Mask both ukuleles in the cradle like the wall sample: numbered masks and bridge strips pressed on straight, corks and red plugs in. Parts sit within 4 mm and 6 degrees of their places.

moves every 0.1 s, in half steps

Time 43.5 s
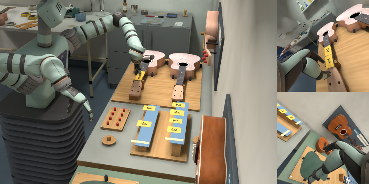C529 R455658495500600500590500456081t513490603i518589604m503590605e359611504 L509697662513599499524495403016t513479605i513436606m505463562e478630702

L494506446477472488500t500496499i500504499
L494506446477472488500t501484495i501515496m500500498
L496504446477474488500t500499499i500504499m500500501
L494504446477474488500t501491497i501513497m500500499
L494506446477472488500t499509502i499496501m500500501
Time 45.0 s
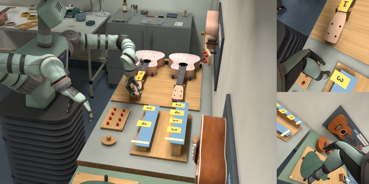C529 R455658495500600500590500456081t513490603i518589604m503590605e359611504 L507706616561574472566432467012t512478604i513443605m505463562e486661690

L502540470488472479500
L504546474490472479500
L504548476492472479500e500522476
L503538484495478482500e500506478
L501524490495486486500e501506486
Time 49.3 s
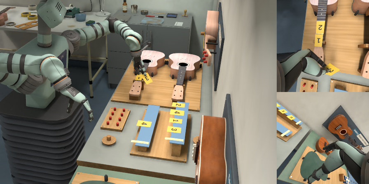C529 R455658495500600500590500456081t513490603i518589604m503590605e359611504 L516693651552567447542426447000t513468605i515458605m505463558e468646724

L497496589508536505500
L495496589508536505500
L495496589508536505500
L497496587508536505500
L497496587508536505500
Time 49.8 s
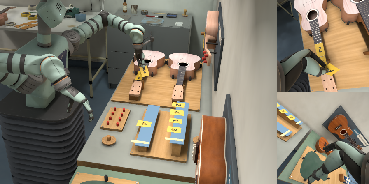C529 R455658495500600500590500456081t513490603i518589604m503590605e359611504 L515693678525574438522433429000t513468605i515458605m505463558e454640735

L495496587508536505500t502496499
L495498587508536505500
L497496585508536505500
L499498584510536505500
L501506580510536503500
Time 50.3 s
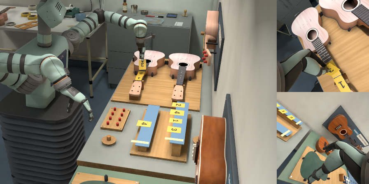C529 R455658495500600500590500456081t513490603i518589604m503590605e359611504 L514693699503579439502439421000t513468605i515458605m505463558e446637740

L504512572508534501500
L506514554506526502500
L505510534504516500500
L501504514504508498500
L498500504
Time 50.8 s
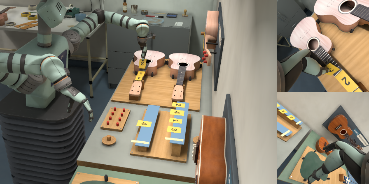C529 R455658495500600500590500456081t513490603i518589604m503590605e359611504 L515697712490582443486443419000t513468605i515458605m505463558e444638740

hold
L498496498500500500500
hold
hold
L498502496504496504500
L499504490510490505500
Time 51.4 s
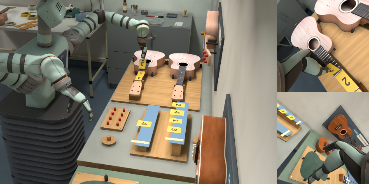C529 R455658495500600500590500456081t513490603i518589604m503590605e359611504 L515697712489583445487444418000t513468605i515458605m505463558e445638740

L501508486517486507500
L501512486523486508500
L502518498524490504500
L501520510526496500500
L499518510532500495500
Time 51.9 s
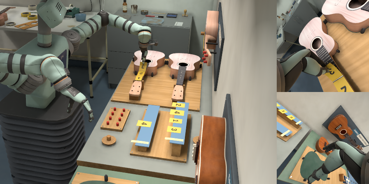C529 R455658495500600500590500456081t513490603i518589604m503590605e359611504 L516703712491593464498464407000t513468605i515458605m505463558e451640737

L496516504536500493500
L498512498536500493500
L498510494536502495500
L498510494536500495500
L497510492536500493500
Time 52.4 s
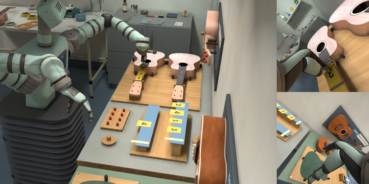C529 R455658495500600500590500456081t513490603i518589604m503590605e359611504 L516707712497600497496497400000t513468605i515458605m505463558e458642733

L495510492536500493500e536496471
Re502496498 L495506492534500493500e537488465
L498508494528500496500e535490467
L498508498520500498500
L498508502510500499500
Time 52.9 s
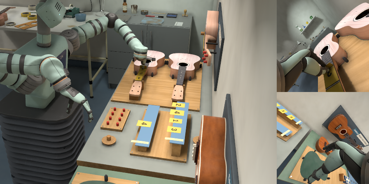C529 R455658494500600500590500456081t513490603i518589604m503590605e359611504 L515708711502597523496523403000t514467605i515458605m505463558e465639725

hold
hold
Lt500499500i499499500
Lt499500500
Lt501500500
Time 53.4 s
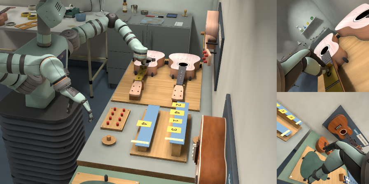C529 R455658494500600500590500456081t513490603i518589604m503590605e359611504 L516708711502597523496523403000t513467604i514458605m505463558e466639725

Lt501500500i500497501
hold
hold
Li500497501
hold
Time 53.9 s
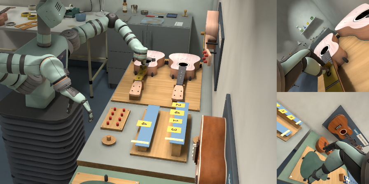C529 R455658494500600500590500456081t513490603i518589604m503590605e359611504 L516708711502597523496523403000t513467604i514455606m505463558e466639725

Li500497501
hold
hold
L498504504i497484501
L498506502
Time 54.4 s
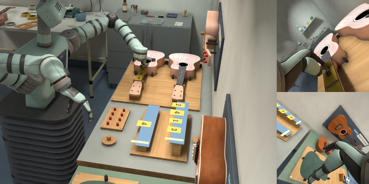C529 R455658494500600500590500456081t513490603i518589604m503590605e359611504 L516708711502597523496523403000t513466604i513447608m505463558e466639725

Li497485501e505494494
Li498485500
L496504504500500500500i498485499
Li498484498
Li499485498
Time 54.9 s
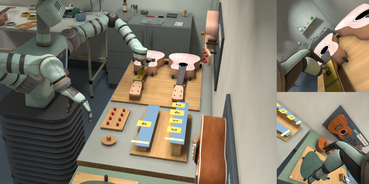C529 R454658494500600500590500456081t513490603i518589604m503590605e359610504 L515708711503597523496523403005t514465604i511430608m505463558e466638724

Li499487498
Li500493499
hold
hold
L499496508
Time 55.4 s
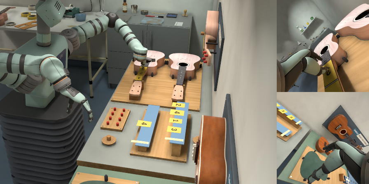C529 R455658494500600500590500456081t513490603i518589604m503590605e359610504 L515708711503597523496523403012t513465604i510418606m505463558e466638724

L499490514e496488498
L500490524i501499500e494484500
L500492528i504498500e490486505
L500502520i505498500e498494500
L498510506i505498500e505498494
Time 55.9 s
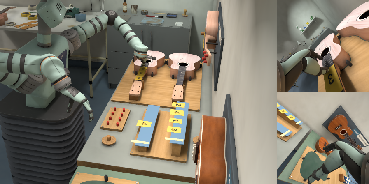C529 R455658495501600500590500456081t513490603i518589604m503590605e359611505 L516708716502597523497523403014t514467604i514417606m505463558e465635725

L500508498e509502491
L506506496i502498499
L515504491
L519504482
L509502467e524496470
